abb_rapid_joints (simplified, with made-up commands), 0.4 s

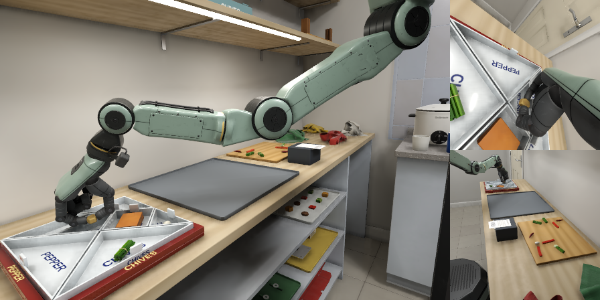R joints -53 54 47 -8 -71 -12, 572 614 49, 14 -25 -96, 50 86 -15, 7, tips 23 36 129, 24 72 130, 8 53 80, -13 50 71. Torso joints 578. Base. Camera -56 850 333, 64 -74 -21, -76 -64 -4
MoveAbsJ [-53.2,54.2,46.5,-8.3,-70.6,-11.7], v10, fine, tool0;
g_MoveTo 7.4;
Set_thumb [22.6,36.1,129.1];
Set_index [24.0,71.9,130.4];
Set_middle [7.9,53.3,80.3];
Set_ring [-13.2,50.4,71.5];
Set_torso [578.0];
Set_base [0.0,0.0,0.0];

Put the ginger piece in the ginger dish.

MoveAbsJ [-53.0,53.6,44.5,-8.2,-67.6,-11.4], v50, fine, tool0;
g_MoveTo 0.0;
Set_thumb [22.3,39.2,128.0];
Set_index [24.9,68.5,128.8];
Set_middle [7.9,53.3,81.3];
Set_ring [-13.2,50.4,71.4];
